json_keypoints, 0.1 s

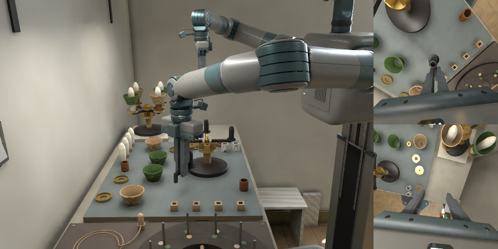R 461 -371 293, 0 1 -100, -11 -99 -1, 70. L 639 148 109, 4 3 -100, -63 77 -1, 9. Base. Camera 760 1056 564, -15 -94 -31, -99 16 -3
{"right": {"points": [460.8, -371.7, 412.9, 465.8, -326.2, 293.1, 455.6, -416.0, 292.6]}, "left": {"points": [634.1, 144.8, 228.7, 629.7, 159.1, 108.8, 648.0, 136.7, 108.9]}, "base": [0.0, 0.0, 0.000]}

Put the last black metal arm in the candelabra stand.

{"right": {"points": [460.9, -371.4, 412.9, 465.9, -326.0, 293.1, 455.7, -415.7, 292.7]}, "left": {"points": [624.5, 133.1, 236.9, 624.4, 144.5, 117.0, 633.2, 126.5, 117.0]}}
